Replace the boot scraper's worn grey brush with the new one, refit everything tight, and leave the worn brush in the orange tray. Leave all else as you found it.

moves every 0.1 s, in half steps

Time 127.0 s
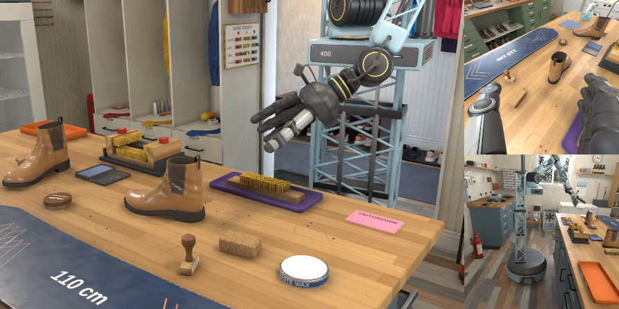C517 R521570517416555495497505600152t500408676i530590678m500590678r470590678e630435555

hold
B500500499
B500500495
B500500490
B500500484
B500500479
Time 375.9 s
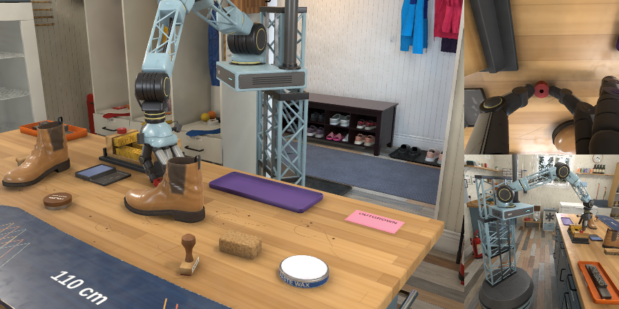C517 R443623589500600500575500433025t500475675i530614666m500523678r470616664e463484679

R500464503500494500500i500494504r500492506
R500446508500478500500i500495503r500492505
R501440520500452500500i500496503r500492505
R500440533500428500500i500494503r500492505
R502442542500412497500r500492504
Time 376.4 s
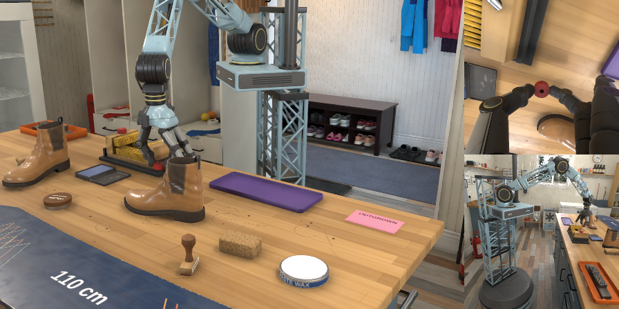C517 R443609593499600500595501467025t500475675i530605672m500523678r470604672e460475685

R502446548500402497500i500500499
R503452551500400500500
R506458556500400500500i500508495r500495502
R506462562501400499500
R502464564501400499500
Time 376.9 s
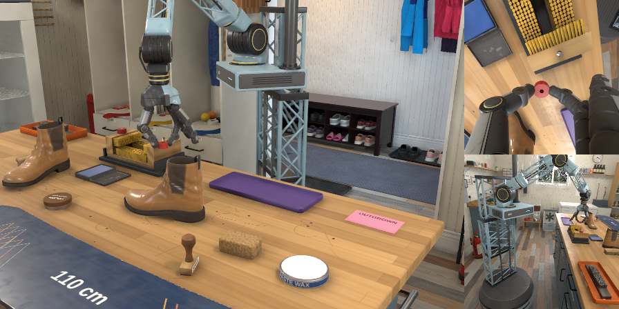C517 R444598608499600500584501555025t500475675i530603673m500523678r470596676e450464701

R502468564500400497500
R506468562500402497500
R504470561501408499500
R503472554500418500500e476478554
R502480540500440500500e479486541
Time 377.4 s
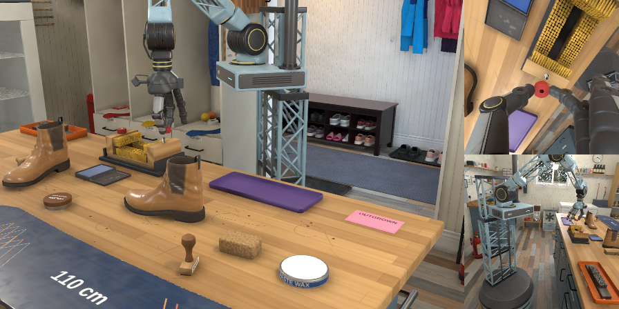C517 R445590623499600499518501598025t500475675i530604673m500523678r470595676e441457718

R501488525501462499500e476502529
R501494511501482499500e481508515
hold
hold
hold
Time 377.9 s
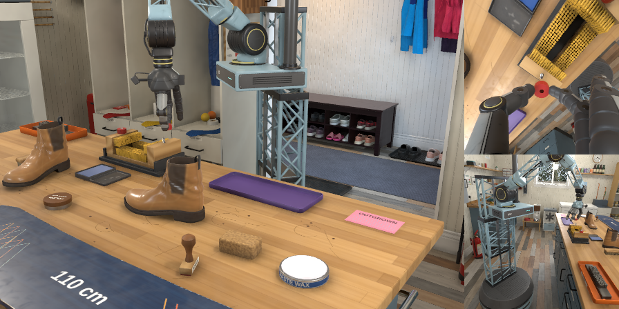C517 R446589625500600500506500600025t500475675i530604673m500523678r470595676e438457722

R499502501
R497504500
R494506500
R492508500
R492508500
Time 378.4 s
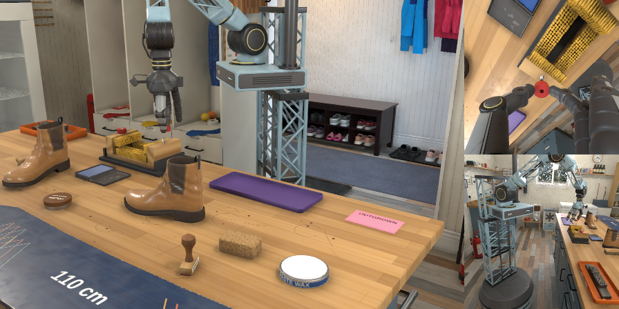C517 R444591625500600500506500600025t500475675i530604673m500523678r470595676e437458722

R493508502
R494508500
R494508500
R494510500
R496510502
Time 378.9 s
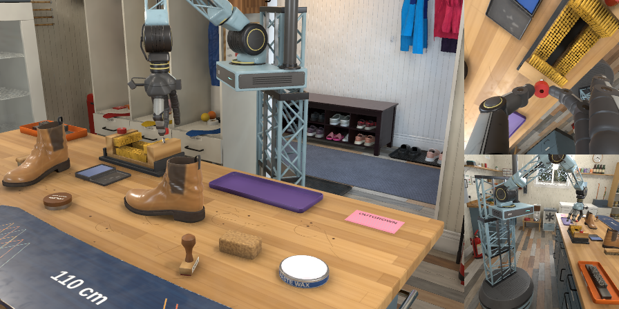C517 R443593625500600500506500600025t500475675i530604673m500523678r470595676e436459721

R499510501
R500510500
R500512500
R500512500
R501510501
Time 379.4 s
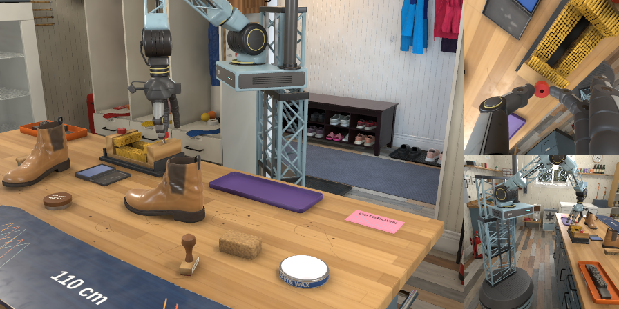C517 R443596625500600500506500600025t500475675i530604673m500523678r470595676e436461720

R501510501
R500510500
R500510500
R500510500
R500510500
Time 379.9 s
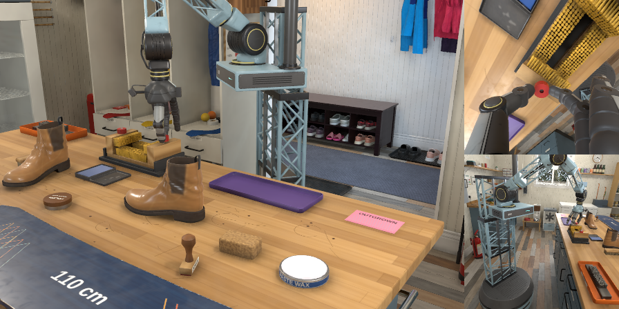C517 R443599625500600500506500600025t500475675i530604673m500523678r470595676e435462719

R500510500
hold
R500500500
hold
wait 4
R500500503500528500500
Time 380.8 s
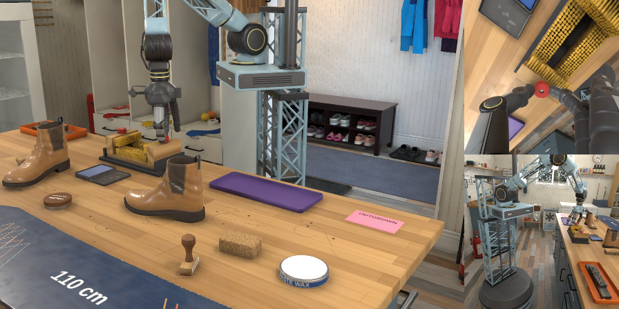C517 R443599625500600500506500600025t500475675i530604673m500523678r470595676e435463719

R500500503500556500500
R501500501500580500500
R500502503500594500500
R500502503500600500500
R501502501501600501500
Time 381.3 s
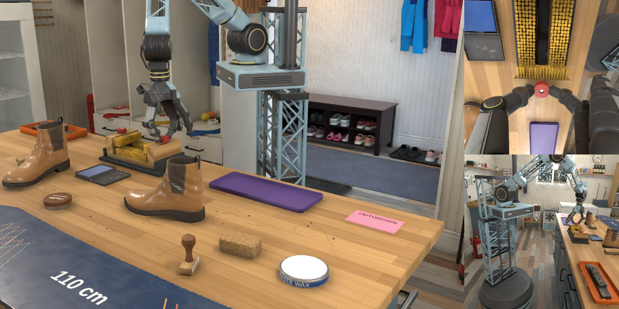C517 R443599625500600499569500572025t500475675i530604673m500523678r470595676e443457715

R500502503501598501500
R500502503501598501500
R500502503501600501500
R500502503501602501500
R501502501500604500500
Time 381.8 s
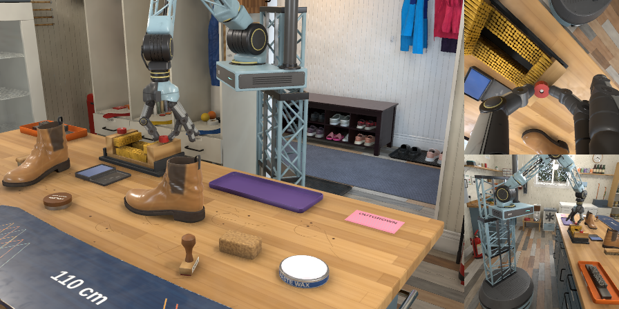C517 R443599625500600500599500490025t500475675i530604673m500523678r470595676e455452710

R501504501500604500500
R500504503501604501500
R503504503501604501500
R501504501503604500500
R501504501503604500500e552494472
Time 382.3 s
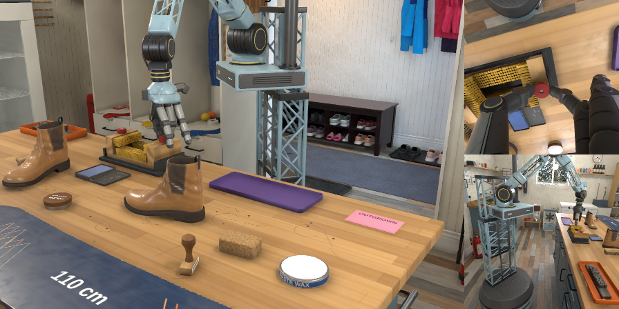C517 R443599625500600499550500413025t500475675i530604673m500523678r470595676e466449704

R503504503501604501500
R503504503501604501500t500513496m500477491
R500504503501604501500
R501504501503604500500
R503504503503604500500
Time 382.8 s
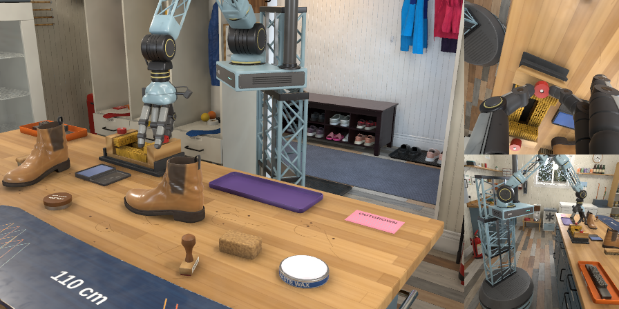C517 R443599625500600500459499409025t500475676i530604673m500523678r470595676e479448698

R503506503503604500500
R503506503501604501500
R503506503501604501500
R503506503503604500500
R501506501503604500500
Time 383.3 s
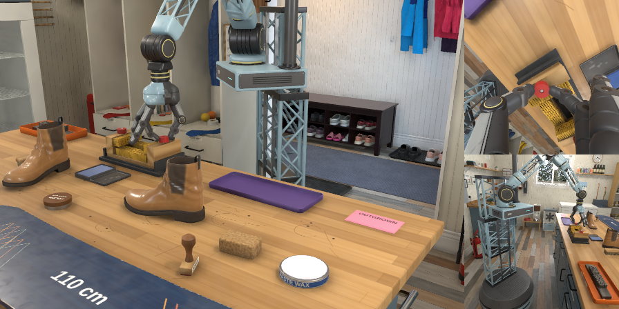C517 R443599625500600500402500480025t500475676i530604673m500523677r470595676e490449693

R501506501503604500500e550516472
R503506503501604501500
R501506501501604501500
R501506501501604501500
R501506501503604500500
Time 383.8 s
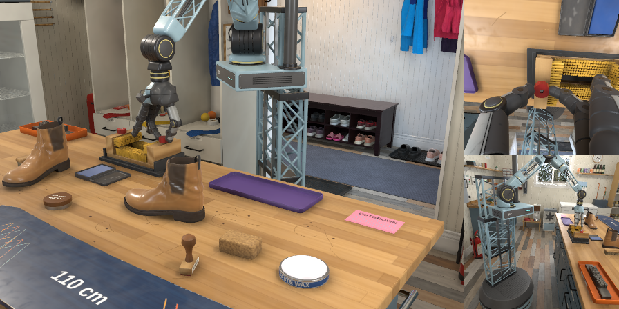C517 R442599625500600500426500568025t500475676i530604673m500523677r470595676e502453687

R501506501503602500500
R500506503501600501500
R500506503501600501500e547526475
R501508501501600501500
R501508501501598501500
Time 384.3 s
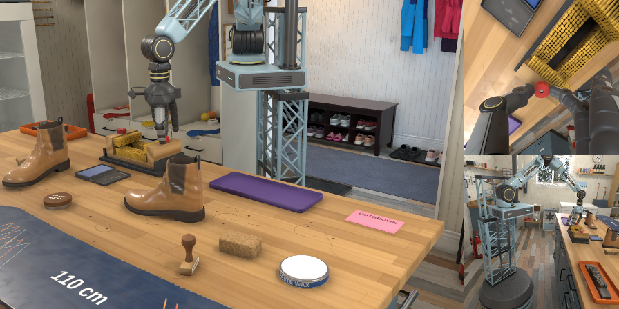C517 R442599625500600500500500600025t500475676i530604673m500523677r470595676e514458681

R500506503501598501500
R500506503500596500500
R499508501501586499500e536532478
R499506501503566500500
R500508500503536500500
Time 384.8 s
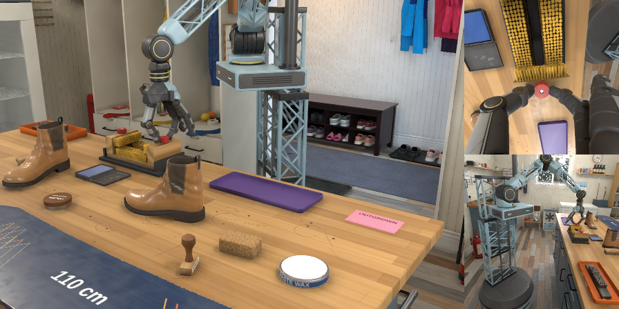C517 R443599625500600500577500564025t500475676i530604673m500523677r470595676e523465676

hold
R499506501500500500500
hold
R500500500500500500500
hold
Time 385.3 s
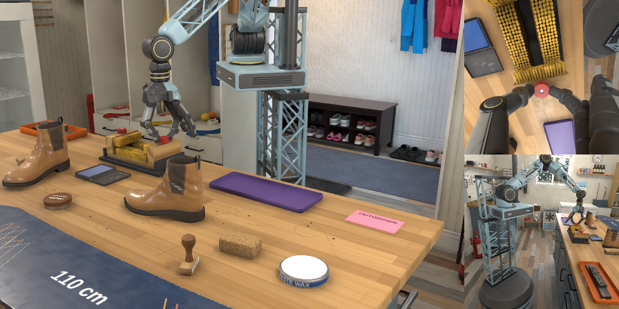C517 R443599625500600499580500559025t500475676i530604673m500523677r470595676e524465676

hold
hold
R500500500500500500500
hold
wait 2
R499504501500494500500t500512496m500481493
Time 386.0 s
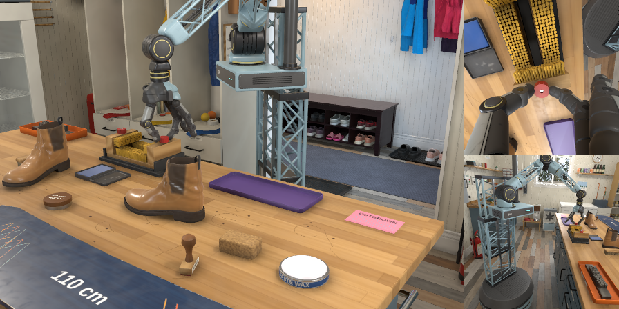C517 R443599625500600499580500559025t500475676i530604673m500523677r470595676e524465676

R499508501500490500500t500505499i500501499m500492498
R499508501500488500500t500499500i500501500m500500501
R499506501501486499500m500501500
R500506503501480499500t500499500i500502499
R501504501500468500500t500499500m500500499
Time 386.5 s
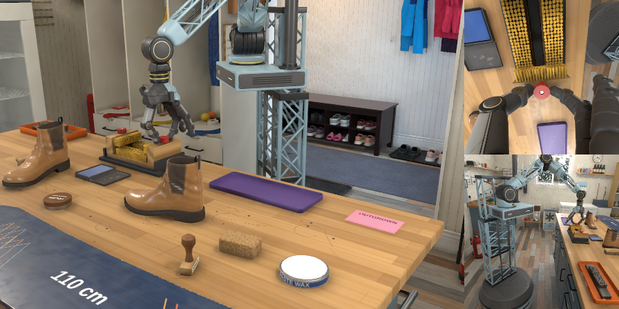C517 R442600625500600500571500571029t500473676i530605672m500526678r470595676e522464676

R501500501500442500500t500497500i500501500m500501500r500502499
R501500501499416499500t500493500i500505497m500505500r500508496
R500500500499404499500t500493500i500509494r500516491
R501500501499404499500t500494500i500515489r500517490
R501500501499404499500t500497500i500510492r500516490e464480519
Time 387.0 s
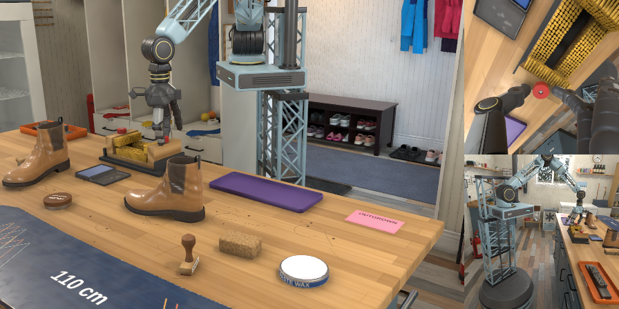C517 R443600625500600500502500600041t500466676i530615665m500530678r470611667e514458681

R500498500499402499500r500512491
R500498500499400499500t500501500i500507494r500510492
R500496500499398499500i500508494
R500500503500398500500r500504497
R500500500499398499500t500501500
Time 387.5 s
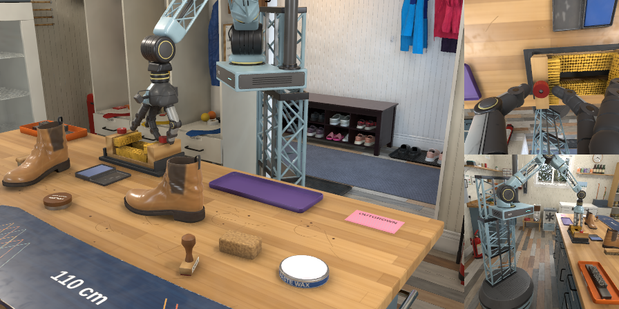C517 R443600625500600500422500562041t500466676i530624658m500530678r470624657e503453686

R500498500499398499500r500501499
R499498501499396499500
R500498503499394499500i500502498
R500498503499394499500
R500500500499396499500
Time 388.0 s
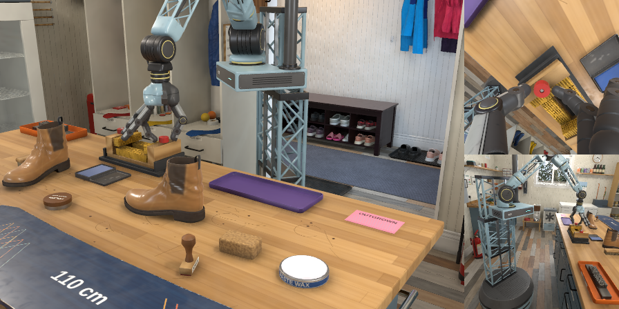C517 R443600625500600500402500481040t500467676i530623658m500530678r470625657e491450692

R500498500499396499500e460494518
R500498500499396499500
R501498501499396499500
R499500501500394500500
R499500501500394500500
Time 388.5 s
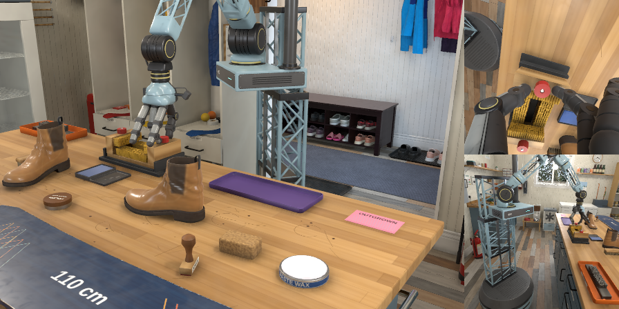C517 R443599625499600500468500405040t500467676i530623659m500530678r470625657e480448698

R501500501500396497500
R501498501500396497500
R499498501499394499500
R500498500499394499500
R500500500499396499500
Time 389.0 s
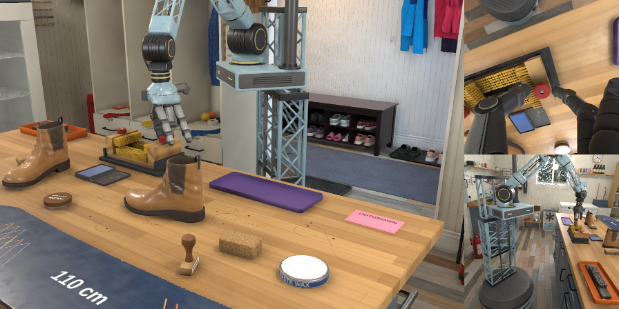C517 R443599625500600500559500419040t500467676i530623659m500530678r470625657e467449704

R497500500499396499500
R499500501499396499500e460510520
R500498500500396500500
R503498500500398500500
R500498500499400499500
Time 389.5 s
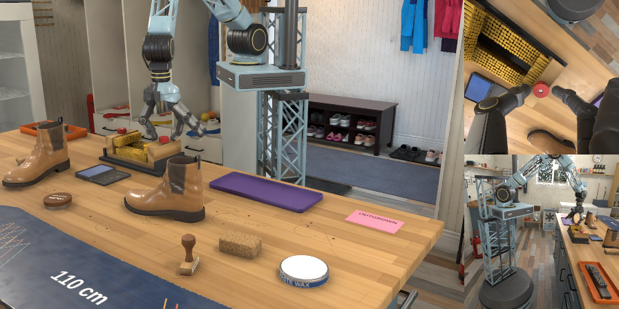C517 R443599625500600500600500500040t500467676i530623659m500530678r470625657e456452709

R499500501499400499500
R499500501499400499500
R500500500499400499500
R500498500500400500500
R500500500500402500500
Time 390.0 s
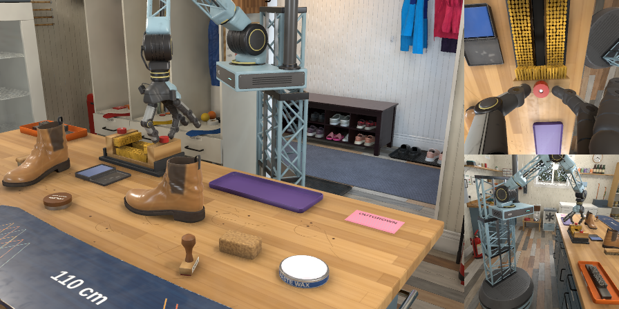C517 R443599626500600500561500579040t500467676i530623659m500530678r470625657e444457715

R500498500500404500500
R500500500499412499500
R499498501499424499500
R501500501499450499500e468522514
R500500500500478500500
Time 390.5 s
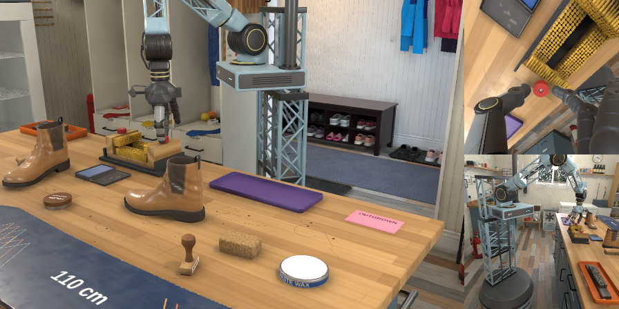C517 R443599626500600500502500600040t500467676i530623659m500530678r470625657e434463720

hold
hold
Ri500502498
Rt500504500m500496500
hold
Rt500505500m500496500
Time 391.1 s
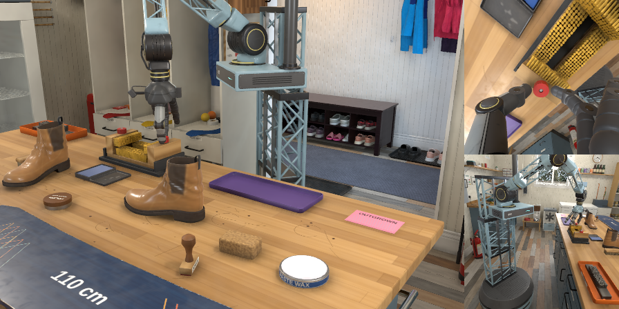C517 R443599626500600500501500600035t500469676i530622659m500528678r470625657e433464720

Rt500504500m500496500
Rt500504500m500496500
Rt500499500m500496500
Rt500501500m500499500
Rt500506498i500501499m500491497r500497503
Rt500513496i500497503m500483494r500493506
Rt500515495i500493506m500479492r500493506
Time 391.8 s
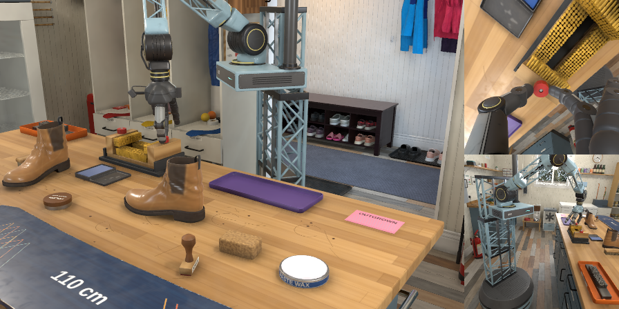C517 R443599626500600500501500600027t500473675i530621661m500523678r470622659e433464720

R501498501500520500500i500491507r500492506
R501498501500548500500t500515495i500491506r500492506
R501500499500572500500i500494505r500492506
R501500499500586500500i500493504r500492505
R500500500501594501500i500492505r500492505
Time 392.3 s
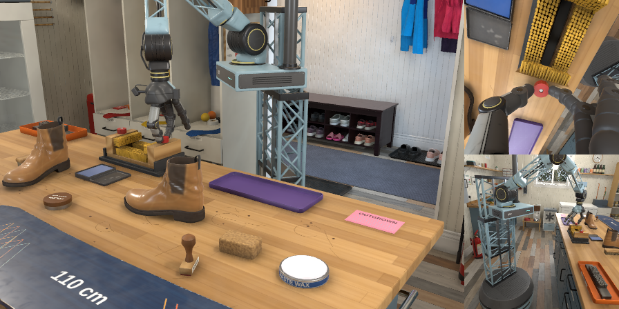C517 R443599625500600500546500589026t500474675i530609669m500523677r470610668e439460717

R500500500501598501500i500493504m500479492r500492505
R500500500500600500500i500494503r500492505
R500500500500600500500i500496502r500492504
R499500499501600501500i500496502r500495502
R499500499501600501500t500514496i500496502r500497501
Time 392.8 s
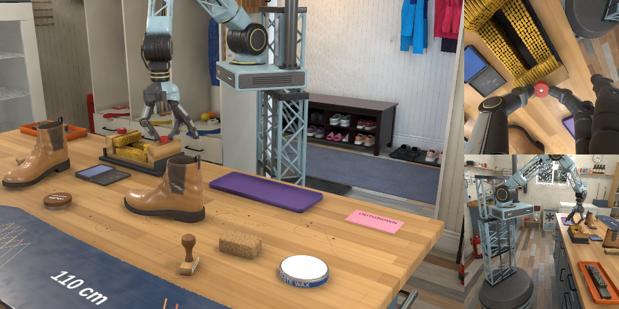C517 R443599625500600500596500528026t500474675i530600674m500523677r470599675e450454712

R499500499501602501500r500497501
R497502500501604501500
R497502500501604501500i500497501
R499502501500604500500
R499502501500604500500
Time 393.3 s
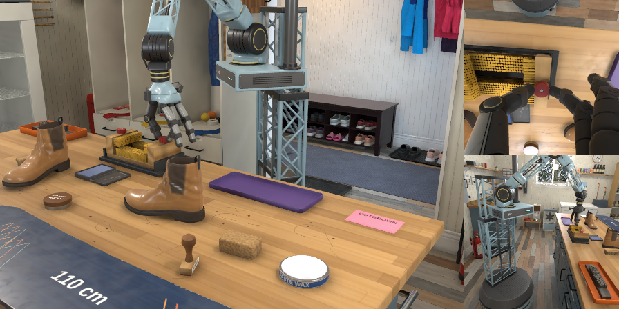C517 R443599625500600500574500432026t500474675i530595676m500523677r470595676e461450707

R499502501501604501500
R497502500501604501500
R499502501501604501500
R497502503501604501500
R497504503501604501500
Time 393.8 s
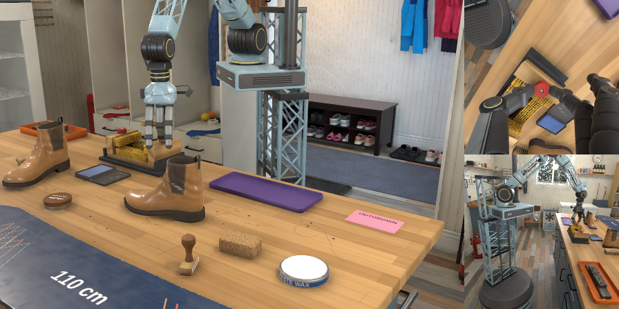C517 R443599625500600500488500401026t500474676i530595676m500524677r470595676e473448701

R497504503501604501500
R499504504501604501500
R499504504503604500500e551504473
R499504504503606500500
R499504504501606501500
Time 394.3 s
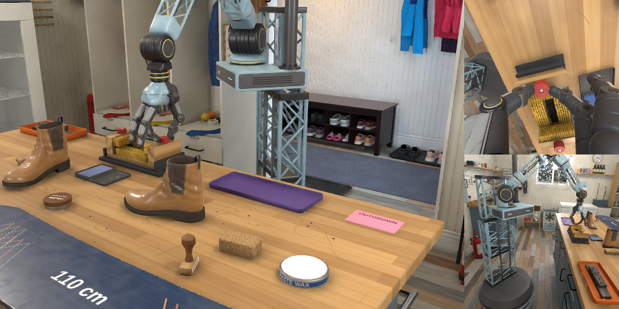C517 R443599625500600500412500452026t500474676i530595676m500523677r470595676e485449695

R500504506501604501500
R500504506501604501500
R500504506503604500500
R502504504503604500500
R502506504503604500500
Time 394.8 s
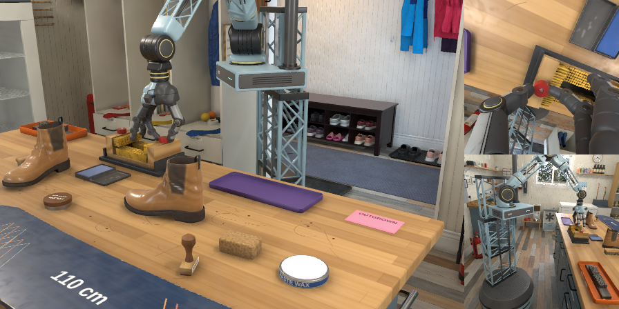C517 R442599625500600500410501543026t500474676i530595676m500523677r470595676e497451690

R502504504501604501500
R502504504501602501500
R502506504503600500500
R503506503503600500500e550526472
R503506503501600501500
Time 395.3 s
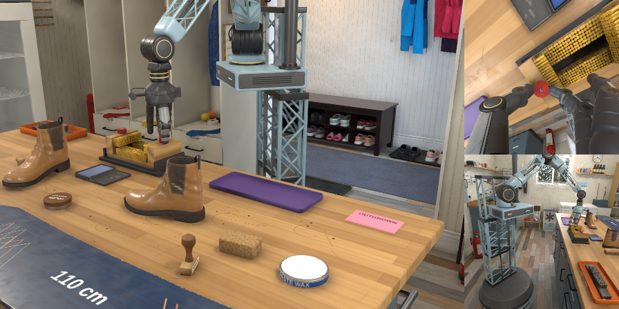C517 R443599625501600499480501598026t500474676i530595676m500523677r470595676e508455684

R501506501501600501500
R501506501503600500500
R501506501503598500500
R501506501503590500500
R500506500501576501500
